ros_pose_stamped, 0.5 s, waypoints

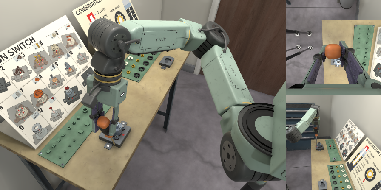R 586 58 990, 0 22 -97, 100 1 0, 31. Base. Camera 359 332 1457, 28 -65 -71, -90 -43 4
pose: {position: {x: 0.5861, y: 0.0576, z: 0.9898}, orientation: {x: -0.699, y: -0.707, z: -0.081, w: 0.078}}
gripper: {position: 0.0314}
base: {forward: 0.0000, left: 0.0000, turn_left: 0.000}

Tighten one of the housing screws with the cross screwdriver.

pose: {position: {x: 0.5864, y: 0.0216, z: 0.9957}, orientation: {x: -0.705, y: -0.709, z: -0.007, w: 0.006}}
gripper: {position: 0.0280}
base: {forward: 0.0000, left: 0.0002, turn_left: 0.000}
